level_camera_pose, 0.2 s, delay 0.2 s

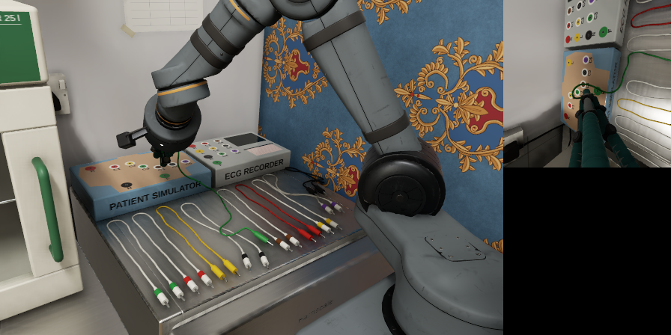R -179 339 792, -26 70 67, 93 36 -1, 13. Camera 451, 2 41 91, 100 -5 0
R455585448474570567593536499013

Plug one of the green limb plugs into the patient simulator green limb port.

R455586448474570567593536499000
